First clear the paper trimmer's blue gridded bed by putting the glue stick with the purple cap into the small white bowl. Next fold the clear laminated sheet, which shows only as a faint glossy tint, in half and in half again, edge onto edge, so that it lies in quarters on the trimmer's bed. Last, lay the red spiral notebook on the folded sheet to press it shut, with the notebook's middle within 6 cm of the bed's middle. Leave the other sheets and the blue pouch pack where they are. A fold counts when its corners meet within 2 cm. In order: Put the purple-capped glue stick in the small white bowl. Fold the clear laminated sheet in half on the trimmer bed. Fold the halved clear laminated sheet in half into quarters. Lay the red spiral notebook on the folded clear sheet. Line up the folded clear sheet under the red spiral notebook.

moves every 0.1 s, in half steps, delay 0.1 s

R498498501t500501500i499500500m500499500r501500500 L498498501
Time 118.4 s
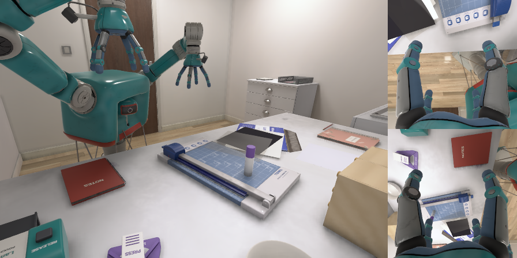C521 R453508376499600501523500597126t500427623i572500623m500572623r428500623e390488365 L499529475499600500477499403126t500573623i573500623m500427623r427500623e484489544

R508506504497498497500t500509500i491500500m500491500r509500500
R526520507494492492500t500512500i488500500m500488500r512500500e509508495
R546534511490486485500t500511500i489500500m500489500r511500500e518516490
R561546514485484479500t500508499i490500499m500490499r510500499e518516490
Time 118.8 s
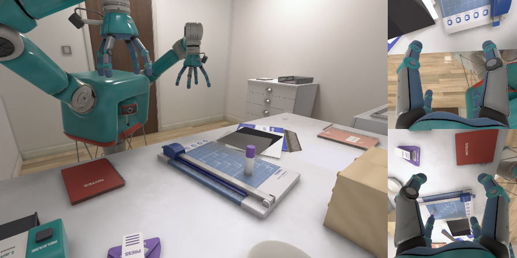C521 R459512378506600496518503598109t500439623i561500624m500561624r439500624e392490364 L499529475499600500477499403126t500573623i573500623m500427623r427500623e484489544

R571554516482482476500t500506500i490500500m500490500r510500500
R572556518482480476500t500505500i489500500m500489500r511500500 L497496500
R572558518484480474500t500506500i488500500m500488500r512500500
R574558516484480474500t500507500i489500500m500489500r511500500
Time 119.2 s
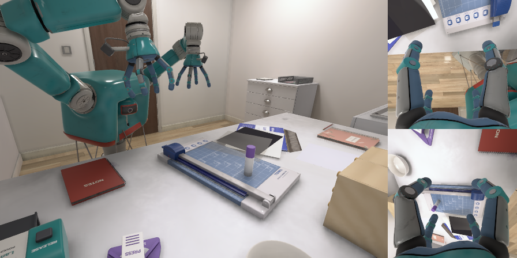C521 R475525381525596485505514599091t500446623i549500623m500549623r451500623e397491363 L499529475499600500477499403126t500573623i573500623m500427623r427500623e484489544

R575558518482480476500t500508500i496500500m500496500r504500500
R574556519482480476500t500508500i496500500m500496500r504500500
R572558518484480474500t500508500e534500506
R573558515484480474500t500499500i493500499m500493499r507500499e538502507
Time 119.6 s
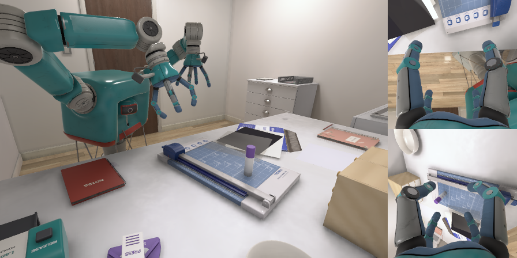C521 R493539384544587478494528596075t500455623i543500623m500543623r457500623e404491364 L499529475499600500477499403126t500573623i573500623m500427623r427500623e484489544

R574556516482480476500t500503500i498500500m500498500r502500500e545504509
R574558516482480476500t500503499i496500499m500496499r504500499e553510510
R574558516484480474500t500509499i492500499m500492499r508500499e556514510
R574558516484480474500t500501500i499500500m500499500r501500500e560518512
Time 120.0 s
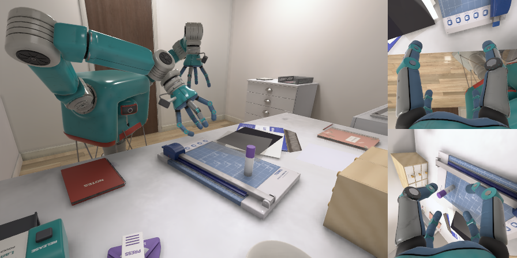C521 R510552388563574475485542589066t500459623i538500623m500538623r462500623e416493366 L499529475499600500477499403126t500573623i573500623m500427623r427500623e484489544

R574558513482480476500i504500501m500504501r496500501
R573556515482480476500i506500501m500506501r494500501
R563548512486484478500t500499500
R549536511490488482500
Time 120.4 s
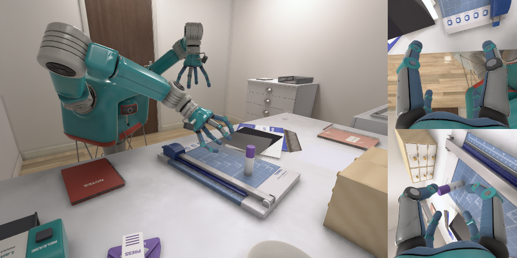C521 R526565391578559477481556581070t500458623i541500623m500541623r459500623e430501369 L499529475499600500477499403126t500573623i573500623m500427623r427500623e484489544

R529520507493492488500
R511504501
hold
R497496500
